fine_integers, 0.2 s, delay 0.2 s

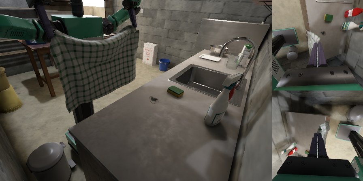R 352 -294 1307, 37 0 -93, -93 1 -37, 2. L 351 182 1308, 37 0 -93, 93 0 37, 2. Camera 923 -504 1411, -52 67 -53, 77 64 5
35175,-29390,130716,-20059,20195,-3917,224,35090,18200,130836,20108,20123,3858,236

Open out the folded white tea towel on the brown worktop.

35487,-29334,127347,-20051,20192,-3925,449,35401,18155,127382,20105,20122,3864,536
